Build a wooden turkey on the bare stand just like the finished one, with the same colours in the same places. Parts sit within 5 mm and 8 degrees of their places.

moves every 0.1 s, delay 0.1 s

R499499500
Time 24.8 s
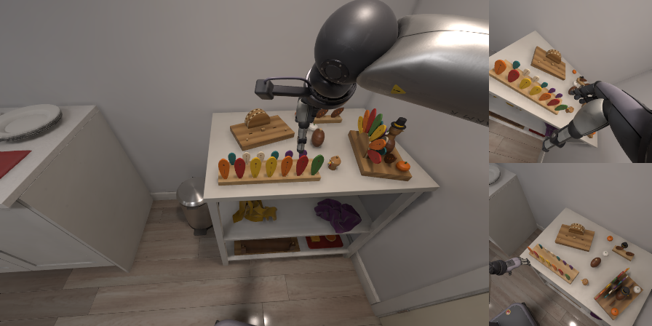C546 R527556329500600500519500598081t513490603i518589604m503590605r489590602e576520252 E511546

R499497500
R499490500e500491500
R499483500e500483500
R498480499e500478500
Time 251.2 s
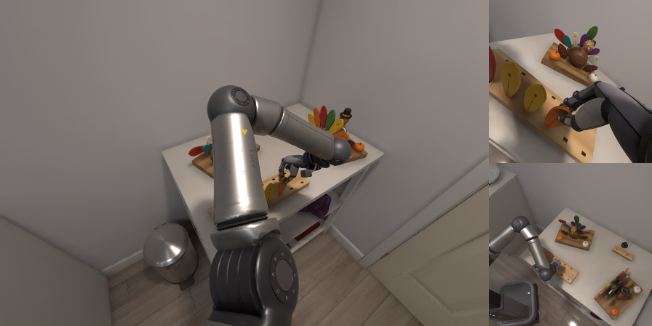C545 R532621355478597486446500584004t513529605i521545606m505545606r492534555e492546333 E422545

Rt501513496i498495497m499496497r500500497
Rt502517493i499496497m499494496
hold
Rt502518494i498492496m500492497r500500498
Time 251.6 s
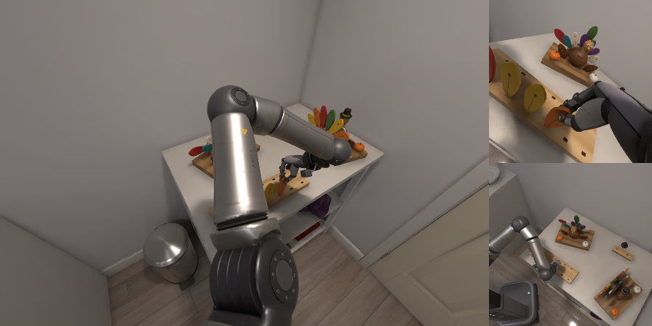C545 R532621355478597486446500584001t512531604i520544606m505545605r492534553e492546333 E422545

R500494499t502516494r500500498
R499484499t502516495r500500498
R493474500501499499500
R482469502502499497500r500500498
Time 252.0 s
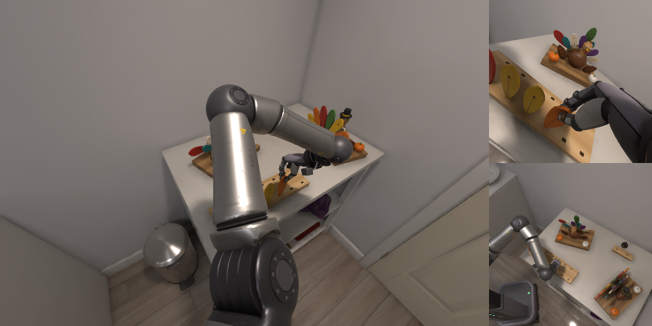C545 R532618355478597486446500584001t513531604i520544606m506545605r492534551e491545333 E422545

R468469505504497495500
R453472509505496493500e449483473
R444476511506496491500r500501498e442487466
R439479513507495490500e439492460
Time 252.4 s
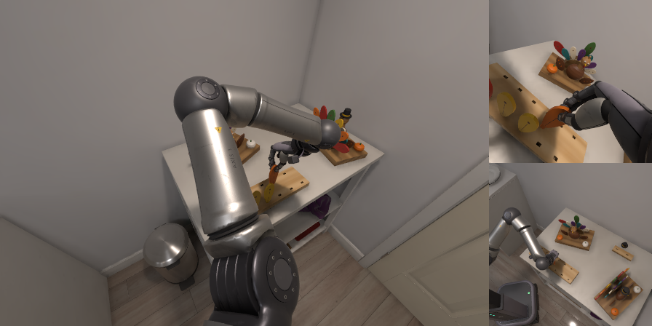C545 R520608357485598490443500582001t513531605i520544606m506545606r492534549e480539327 E422545

R438481513508495490500e442497455
R438483514509494489500e446503453
R438485514510494489500r500501499e450508452
R438486515511494489500e455513452
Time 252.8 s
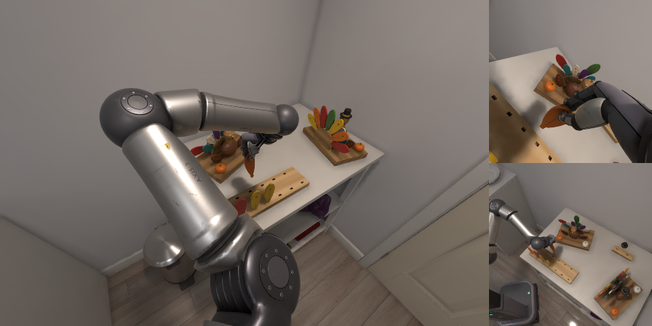C545 R499602363499600499438500579001t513531605i520544606m506545606r492535547e459537311 E422545

R438488516511494489500e461517454
R438489517511493489500e467520457
R438491518511493489500e472523461
R439493520512493489500e477524466
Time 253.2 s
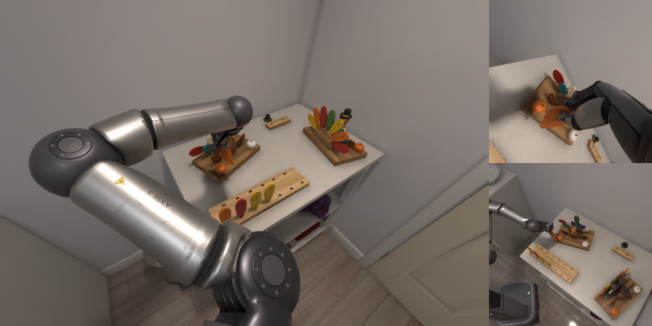C545 R481598369511599511433499574001t513531605i520544606m506545606r492536546e444543295 E422545

R440495522512494490500e482525474
R441498524511494490500e486525482
R444503528511495491500e489526491
R449510533510495492500e493527504
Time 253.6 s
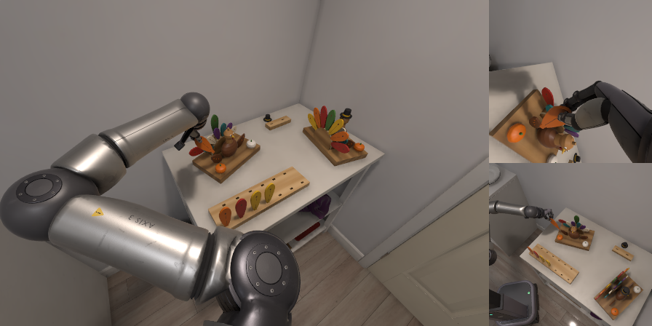C545 R457596378524593527427499568001t513531605i520544606m506545606r492536546e437552285 E422545

R461518536510495493500e496528513
R479526538509496494500e500528523
R496529534507497495500e503524526
R507525526e504520523
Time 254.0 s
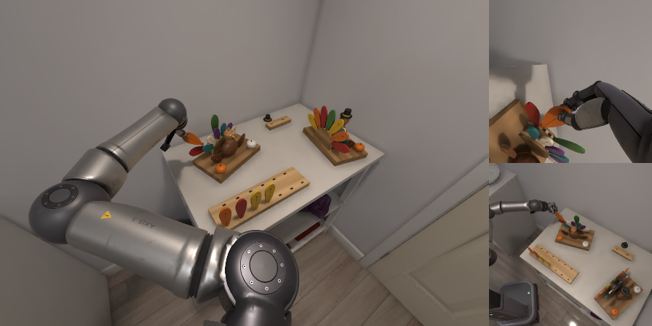C545 R445603391530587538423498564001t513531605i520544606m506545606r492536546e436561288 E422545

R510517516502499499500e504512517
hold
hold
R501499499
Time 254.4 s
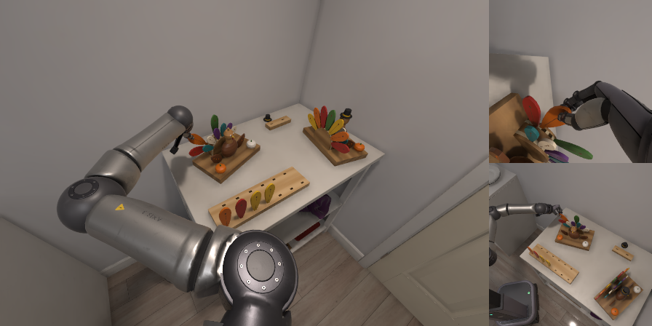C545 R447609397531586541422498563001t513531605i520544606m506545606r492536546e437567294 E422545

hold
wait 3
R502498498
hold
hold
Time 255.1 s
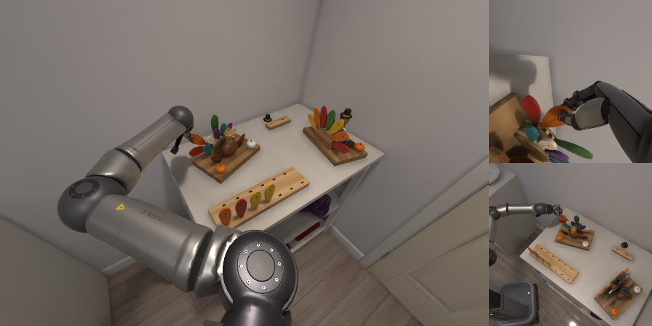C545 R447609397531586541422498563001t513531605i520544606m506545606r492536546e437567294 E422545

hold
R500500500502501499500
R500500500504501498500
R500500501505502497500
R500500501505502497500t503517494i498492497
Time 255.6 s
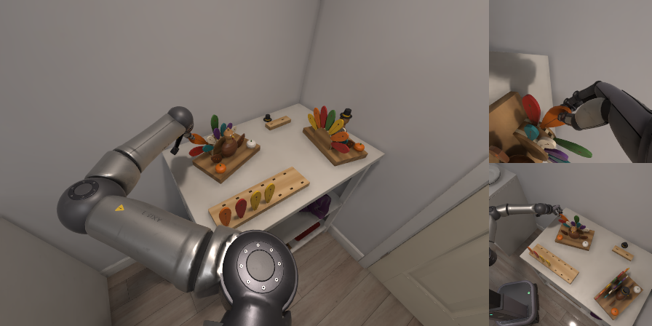C545 R447610397532585542423498563001t513531605i520544606m506545606r492536546e437567294 E422545

R500500501504501498500
R501501501
hold
R502501500
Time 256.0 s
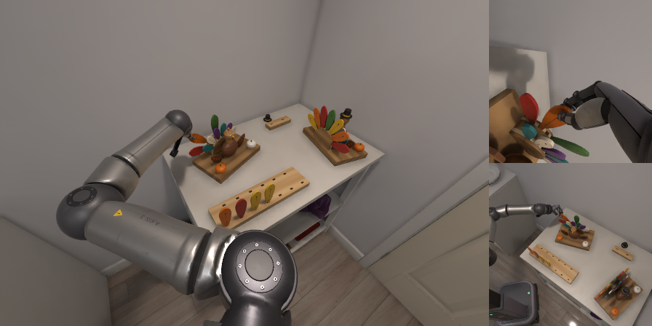C545 R447610398535582546423497564001t514531605i520545606m506545606r492536546e436569293 E422545

R502502501
R503503502
R505505504
R507507505
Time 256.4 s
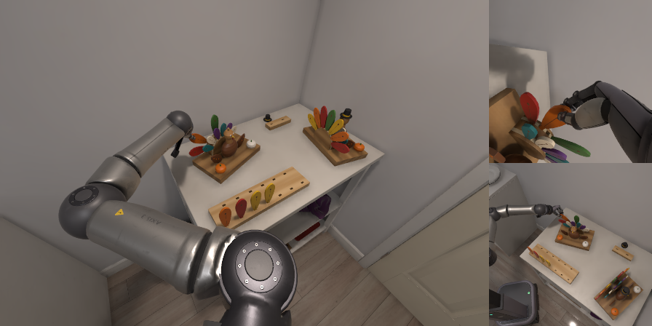C545 R448610399535582546423497564001t514531605i520545606m506545606r492536546e436570293 E422545

R508509507
R506508506
R504505503t500516494
hold
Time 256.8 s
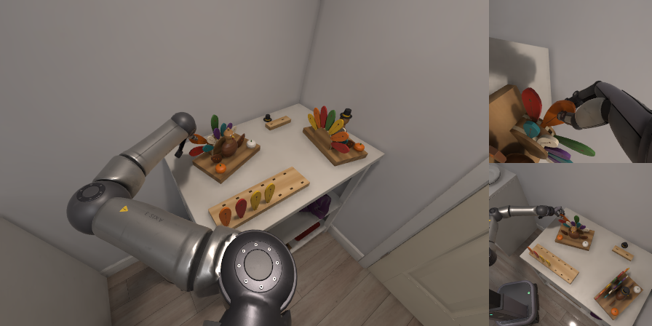C545 R450613401535582546423497564001t515531605i520545606m506545606r492536546e437571296 E422545

hold
R499497498
R498495496
R498495495
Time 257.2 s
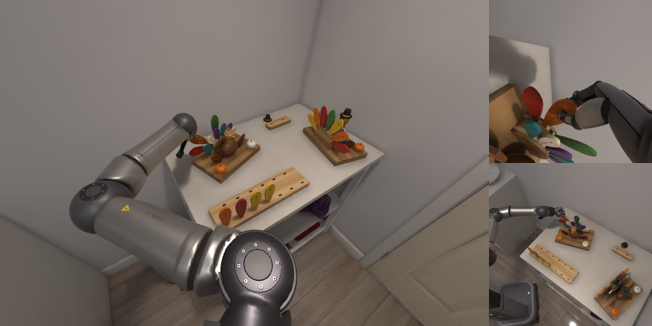C545 R450614401535582546423497564001t514531605i520545606m506545606r492536546e437571296 E422545

hold
hold
hold
hold
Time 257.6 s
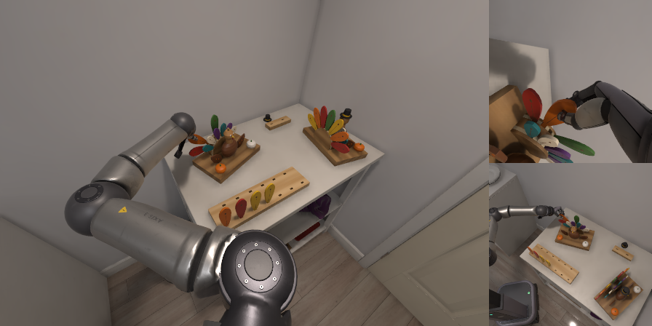C545 R449613400535582546423497564001t514531605i520545606m506545606r492536546e437570295 E422545

R501498501500497501500
R503497502499495502500
R503498503
R503499502
R502500501
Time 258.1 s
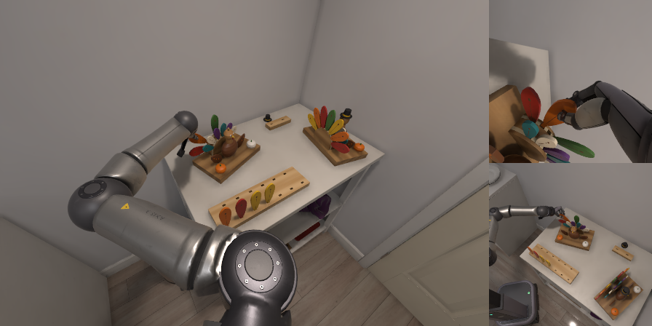C545 R450612401532583546421496561001t514531605i520545606m506545606r492536546e437570297 E422545

R502501500
R502502501
R503503502
hold
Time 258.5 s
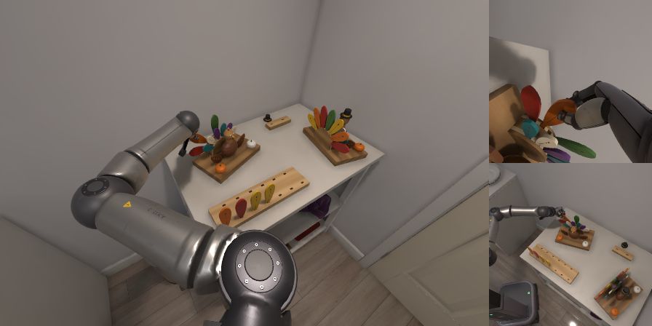C545 R450613402531583546421496561001t514531605i520545606m506545606r492536546e438570298 E422545

R502501500
hold
Rt499516494
hold
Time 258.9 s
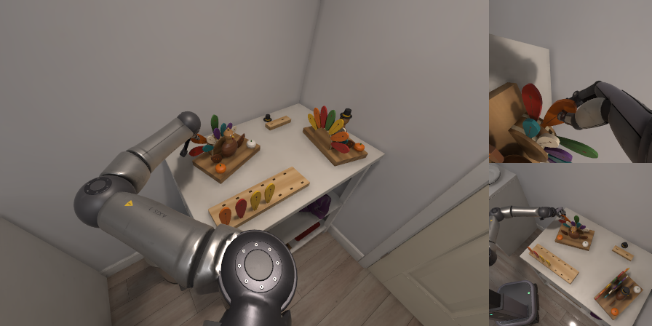C545 R451614402531583546421496561001t514531605i520545606m506545606r492536546e438570298 E422545

hold
R501500500
R503502502499500500500
R504503503
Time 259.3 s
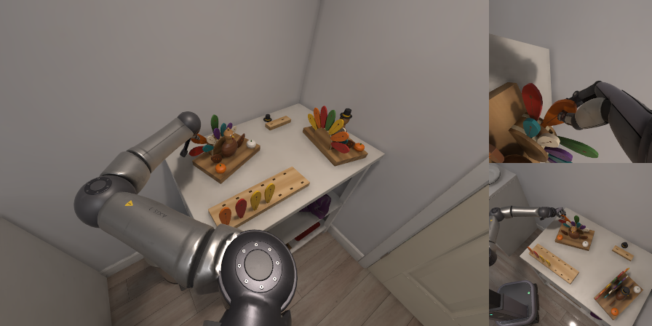C545 R451614402531583546421496561001t513531605i520545606m506545606r492536546e438570298 E422545

R504504504
R503504503
R503504503
R503502501
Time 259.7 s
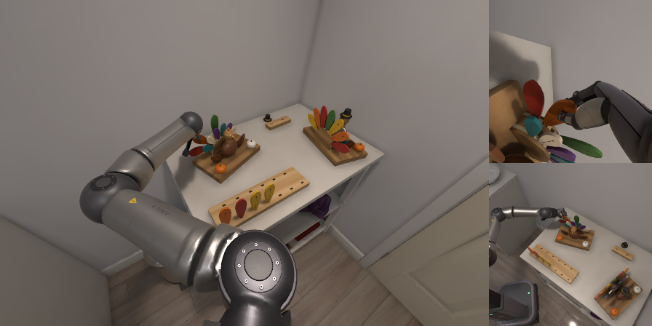C545 R452616404531583546421497561001t513531605i520545606m506545606r492536546e439571300 E422545

hold
hold
hold
Rt500512495i499494498m499494497
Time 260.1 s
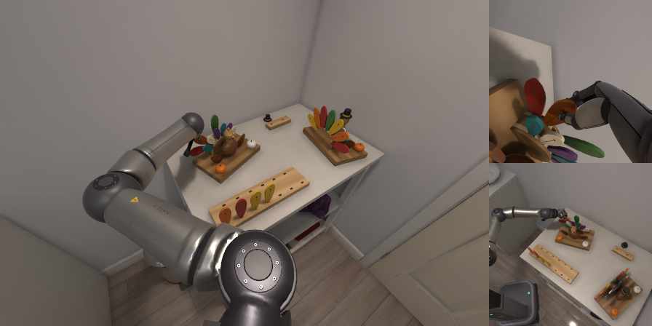C545 R453616405531583546421497561001t513531605i520545606m506545606r492536546e439571301 E422545

Rt500504499i500498499m500498499
Rt500499500i500501500m500501500
Rt500498500i500502500m500502500
Rt500497500i500503500m500503500
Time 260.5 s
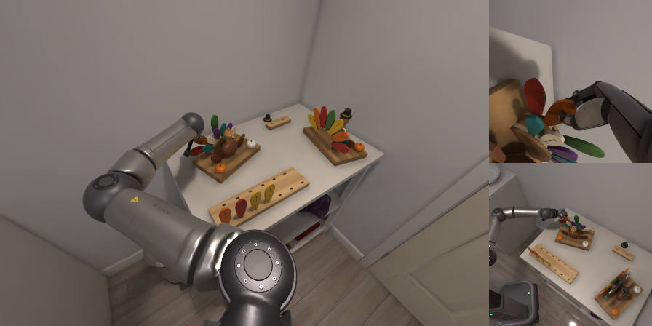C545 R453616405531583546421497561003t514530605i521545606m506546606r492536546e439571301 E422545

Rt500496500i499504500m500504500
Rt499494500i499509500m500509500r500499504
Rt499496500i499507500m499507500r500498506
Rr500498507
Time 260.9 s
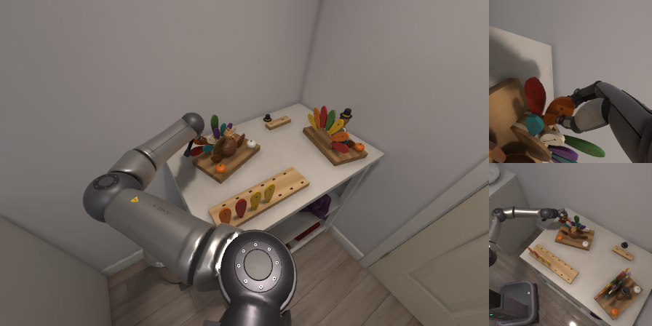C545 R453617405531583546421497561013t513525605i520550606m506551606r492536547e439571301 E422545

hold
Rr500500503
Rm500500499
hold
hold
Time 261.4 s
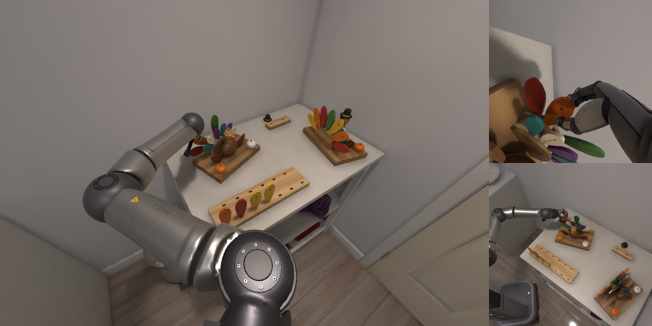C545 R453616405531583546421497561019t513523605i520555606m505555606r492534555e439571301 E422545

R499497498
R495489493
R493479485e494492486
R498470473496501504500e494482483
R508467464490503507500
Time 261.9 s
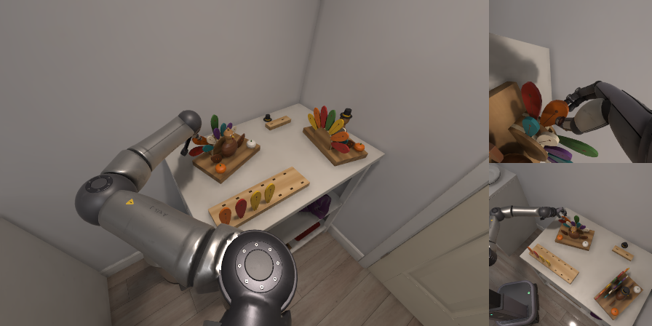C545 R451612402531583546421497561019t513523605i520555606m505555605r492534555e438570299 E422545

R523471461486504511500
R535478461484505513500
R541486464483506514500
R542490467483506514500e515469513
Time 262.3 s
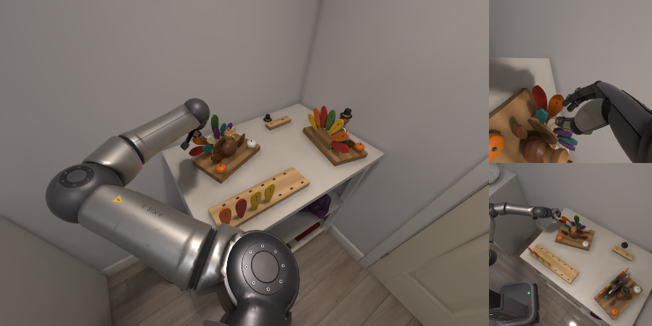C545 R459603388522593530424496565019t513523605i520555606m505555605r492534555e438559294 E422545

R542494470483505515500e518473518
R541495472483505515500e521475522
R541497474484505515500e524476524
R540498475484505515500e527478526
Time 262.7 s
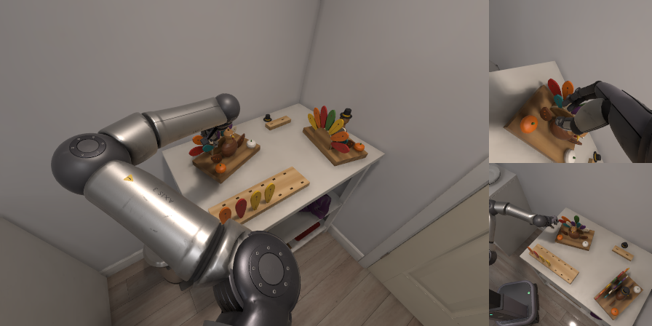C545 R473601377505599510429497571019t513523605i520555606m505555605r492534555e444548299 E422545

R540499475484506515500e530481528
R540500475484506516500e533484530
R541501475485506516500e536487531
R542503476486505516500e540490532
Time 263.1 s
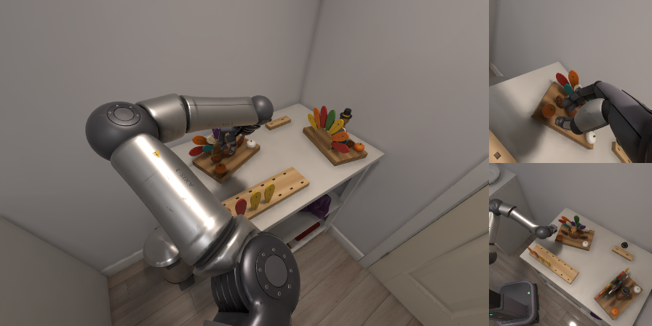C545 R486601368486599491435498576019t513523605i520555606m505555605r492534555e454541309 E422545

R543504475486505516500e546489531
R544504475486505517500e555485528
R546505474486505517500e564482524
R548508472487505517500e570486521
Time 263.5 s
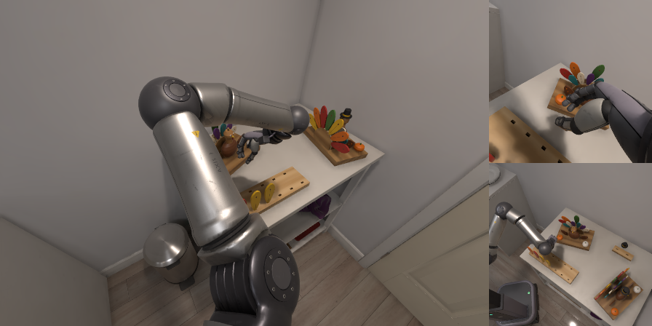C545 R499602360468592478440498580019t513523605i520555606m505555605r492534555e469536319 E422545

R550513471487505516500e570497521
R548518472488505515500
R536522479491503511500
R521524487495502507500
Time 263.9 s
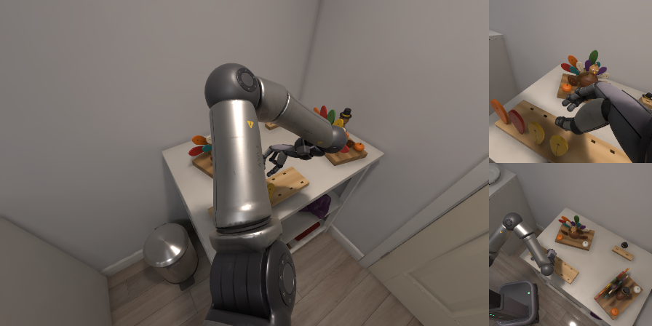C545 R515606351449579467445499584019t513523605i520555606m505555605r492534555e493534327 E422545

R508517494
hold
hold
hold
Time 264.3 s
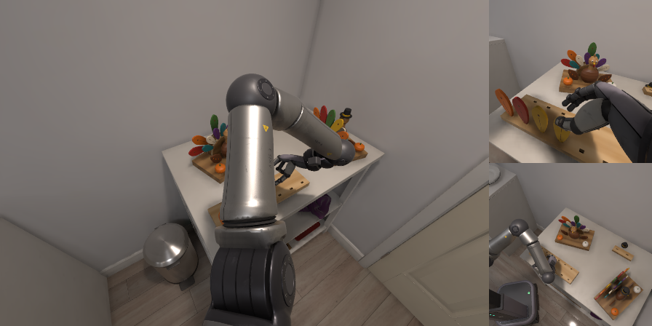C545 R521612347443574464447500585019t513523605i520555606m505555605r492534555e501540331 E422545

hold
hold
R498500500
hold
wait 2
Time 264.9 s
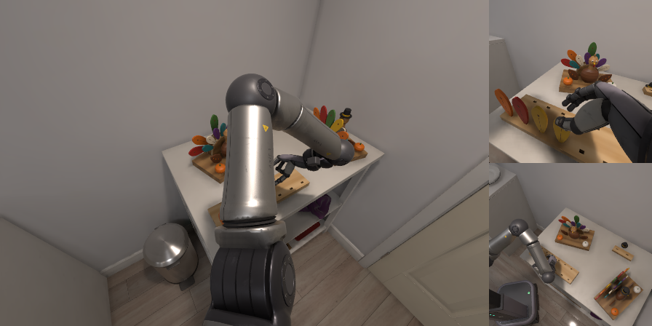C545 R521612348443574464447500585019t513523605i520555606m505555605r492534555e501540331 E422545

R499511499
R498522499
R498526499
R499521500
R499513499
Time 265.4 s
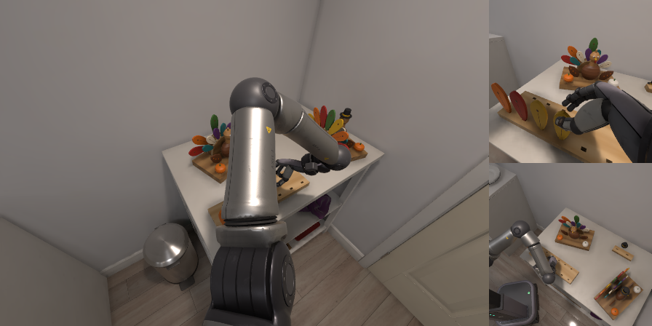C545 R520617348443574464447500585019t513523605i520555606m505555605r492534555e503542333 E422545

hold
hold
hold
hold
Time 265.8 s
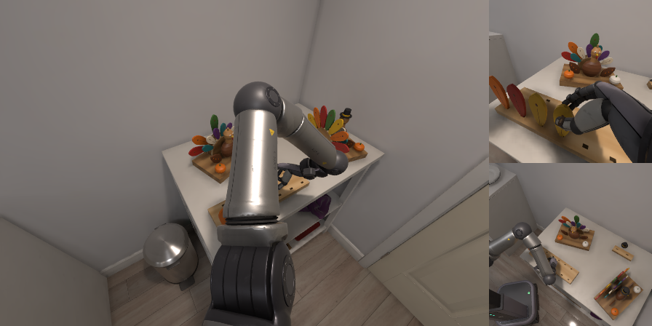C545 R520622347443574464447500585019t513523605i520555606m505555605r492534555e504544333 E422545

Rt500507499i500493499m500496500
hold
Rt500506500i500494500m500496501
Rt500504500i500496500m500495500
Rt500504500i500495500m500495500
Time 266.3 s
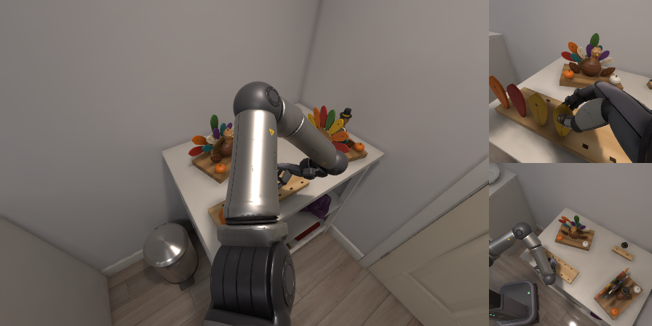C545 R520622348443574464447500585008t513529604i520549605m505551605r492534555e504544333 E422545

Rt500505500i500494500m500494500
Rt500499500i500499500m500495500
Rt500505498i499497498m500498498
Rt501512496i498494497m500497497r500500498
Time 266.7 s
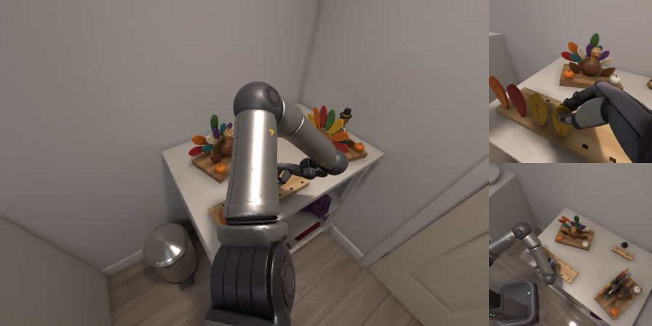C545 R520622348443574464447500585004t513530605i520546607m505547606r492534555e504544333 E422545

Rt502519493i499495497m499496497
Ri499495497r500500498
Ri499495497r500500498
R499493499i499495497r500500498
R499483499t502517494i499495497r500500498
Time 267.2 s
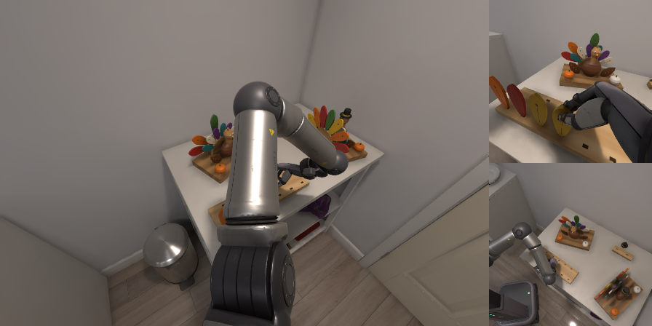C545 R520622348443574464447500585001t512531605i520544606m505546604r492534553e504544333 E422545

R494471503500499499500i499495497r500500498
R485464509501498498500i498495496r500500498
R473461517502497497500
R462462524503496496500t503517493i498493496r500501498e465475480
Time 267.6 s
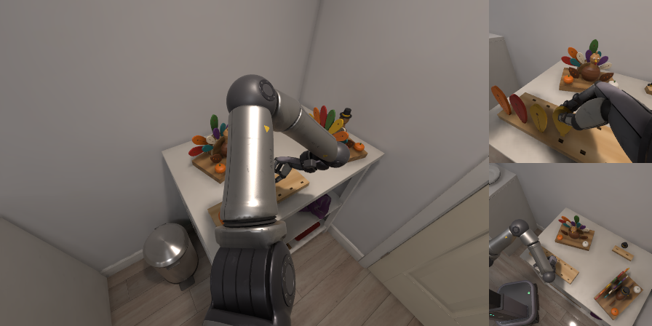C545 R519615348444575464446500584001t512531605i520543606m505546605r492534550e500539331 E422545

R454464530504495495500e463478479
R451466533505494495500t502515494m500494497r500501498e463483479
R449468535506494494500
R449470535506494494500
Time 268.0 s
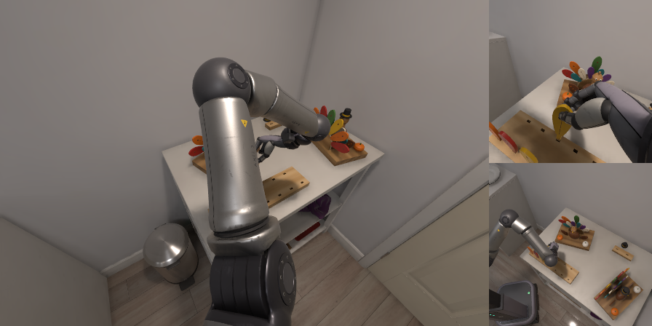C545 R507603357450579464442500581001t513533604i520546606m505547605r492535548e488531323 E422545

R449472536506494494500
R449474537506494494500e477500490
R449477538507494494500e480505495
R448479539507494494500e483509500
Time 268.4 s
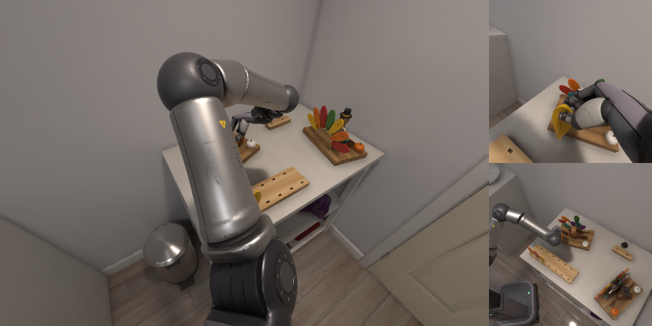C545 R487592372460585466435500576001t513533604i520546606m505547605r492535547e478528318 E422545

R449483541507494495500e488513505
R450486542507494495500e493517511
R452494544507494496500e498523518
R455502547506494496500
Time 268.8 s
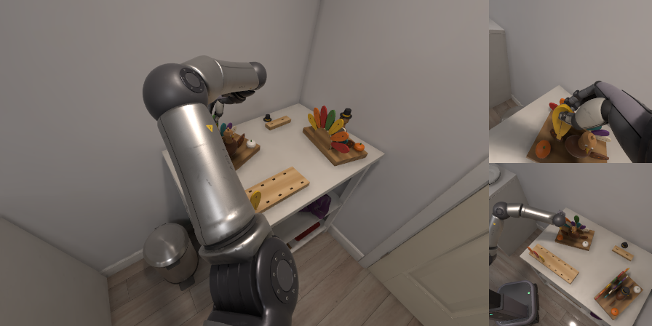C545 R472586385468590470430499571001t513533604i520546606m505547605r492535547e473532318 E422545

R464515546506495496500
R477529541505496497500
R491535532504497498500
R501534521503499499500
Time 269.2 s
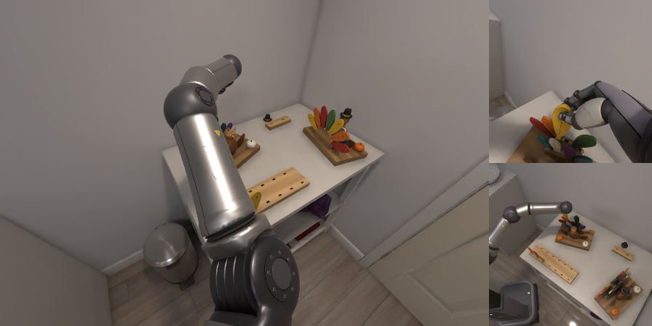C545 R456590403476594474424499565001t513533604i520546606m505547605r492535547e476544327 E422545

R505524511
R504513504
Rt501513495i498490496r500501500
hold
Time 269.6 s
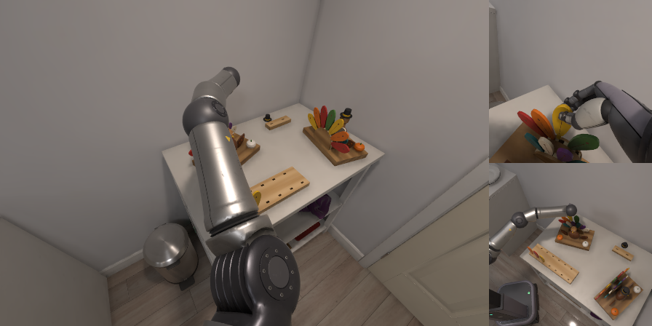C545 R456599408478594476423498564001t513533604i520546606m505547605r492535547e479552332 E422545

hold
hold
hold
R501499498
R501499497
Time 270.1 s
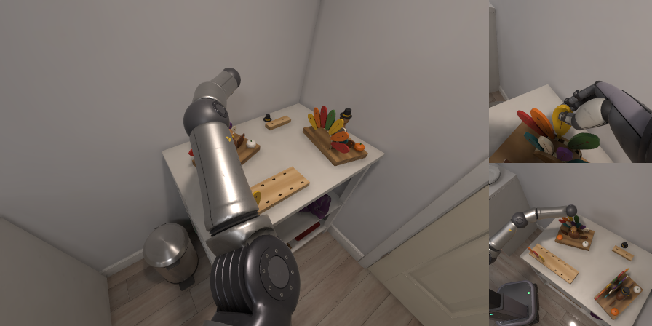C545 R456600409477594476423498564001t512533604i519546606m505547605r492536547e480552332 E422545

hold
hold
hold
R500499499502501500500
R501499499503503499500
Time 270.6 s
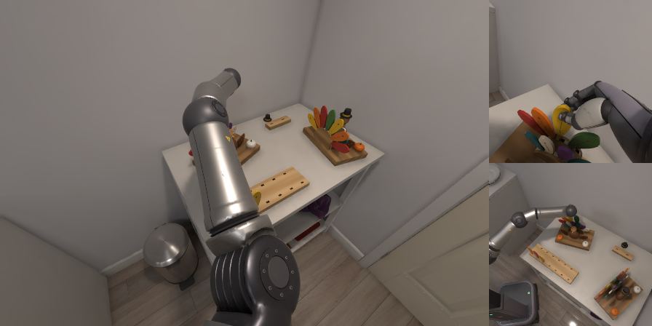C545 R457600408477594476423498564001t512533604i519546606m505547605r492536547e479551332 E422545

R501500499504504498500
R501500498504505498500e488495494
R501501499
R501501499502502499500
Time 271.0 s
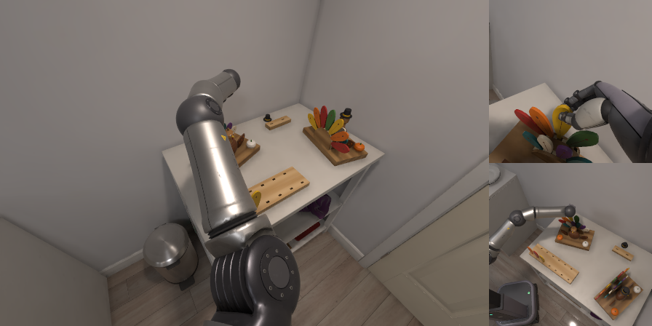C545 R457600409478595480426496567001t512533604i519546606m505547605r492536547e476549330 E422545

R501501500
R501501500
R501503500
R501504500
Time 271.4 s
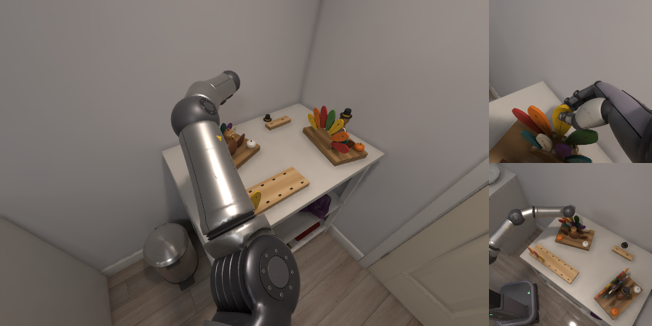C545 R457601409478596483427496568001t512533604i519546606m505547605r492536547e475549330 E422545

R501503500
hold
hold
hold
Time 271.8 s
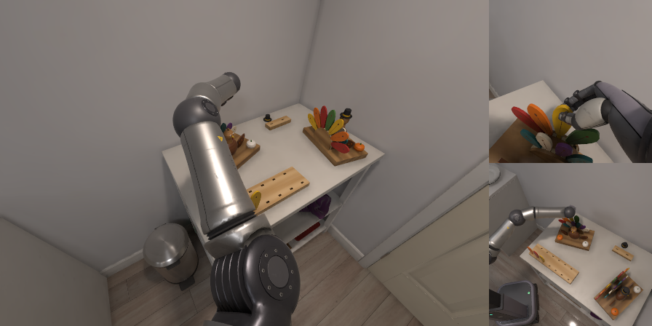C545 R458602409478596483427496568001t512533604i519546606m505547605r492536547e476550330 E422545

R501502499
R501504500
R502506500
R502506501
R502506501
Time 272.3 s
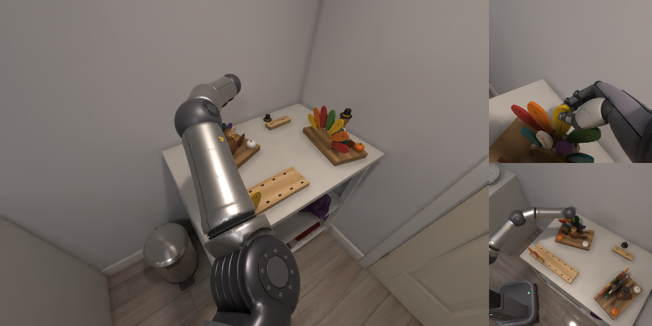C545 R458604410478596483427496568001t512533604i519546606m505547605r492536547e476551331 E422545

R501505501
R501503500
hold
hold
